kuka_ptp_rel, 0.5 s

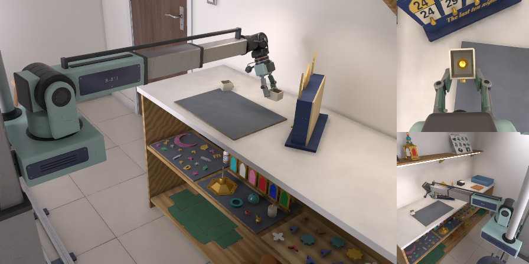R joints -7 87 238 239 -25 -86 89, 994 14 104, 6 -41 -91, -99 -15 0, 45. Torso joints 692. Base. Camera -218 -1088 801, 52 70 -49, 81 -59 1

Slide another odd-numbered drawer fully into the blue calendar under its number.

PTP_REL {A1 3.72, A2 2.45, A3 6.7, A4 6.7, A5 2.57, A6 5.69, A7 -19.86}
GRIP(39.6)
